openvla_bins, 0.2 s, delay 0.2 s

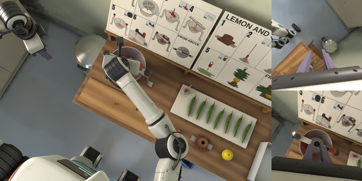R -40 -125 1017, 8 -23 97, 98 20 -3, 22. L -343 -149 934, 0 23 97, -47 -86 20, 42. Base. Camera 1915, 0 -22 -97

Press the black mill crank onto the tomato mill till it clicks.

128 129 133 128 128 128 1 128 128 128 128 128 128 84 128 128 128
